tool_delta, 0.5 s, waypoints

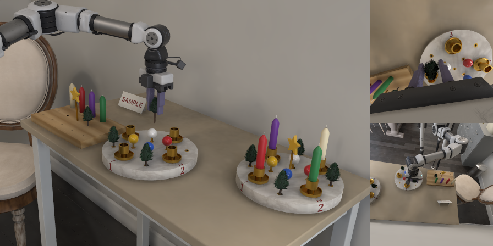R -70 458 1265, 1 100 0, 68 -1 -74, 36. Base. Camera 575, 2 37 93, 100 -5 0

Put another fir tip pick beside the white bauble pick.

R500499518500501498464
